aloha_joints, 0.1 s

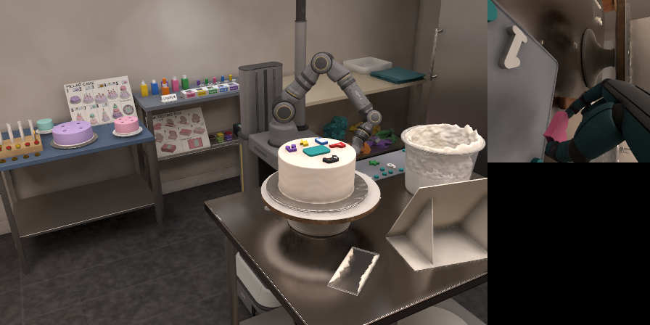R joints -63 32 -21 111 -32 69 92, 352 130 57, -36 -41 -84, 75 -66 0, 22, tips 12 15 105, 13 63 106, 6 37 55. Torso joints 593. Base. Camera 1787 -978 895, -83 37 -42, 43 90 -4
[-1.091, 0.563, -0.361, 1.931, -0.555, 1.208, 1.609, 0.28, 0.012, 0.015, 0.105, 0.013, 0.063, 0.106, 0.006, 0.037, 0.055, 0.593, 0.000, 0.000, 0.000]

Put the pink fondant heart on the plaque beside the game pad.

[-1.093, 0.552, -0.363, 1.930, -0.557, 1.220, 1.601, 0.10, 0.013, 0.022, 0.104, 0.014, 0.056, 0.105, 0.006, 0.037, 0.054, 0.593, 0.000, 0.000, 0.000]
